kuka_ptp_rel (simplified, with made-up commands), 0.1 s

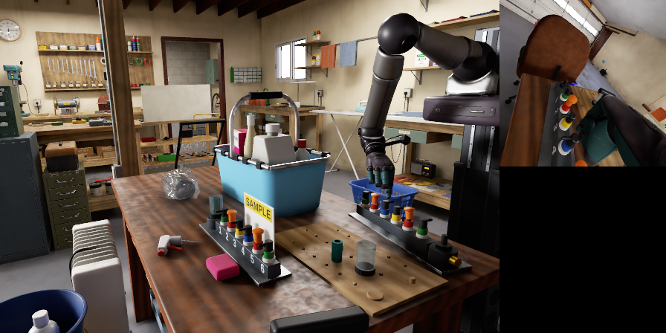R joints -2 80 -35 118 -68 -89 5, 365 -24 114, 9 24 -97, 57 78 25, 0, tips 21 44 80, 17 47 124, 6 44 75, -10 40 66, -22 39 60. Torso joints 845. Base. Camera 1165 652 435, -44 -87 -22, -89 45 -3

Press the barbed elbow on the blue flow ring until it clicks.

PTP_REL {A1 0.14, A2 0.14, A3 -0.31, A4 -0.12, A5 -0.18, A6 -0.29, A7 0.03}
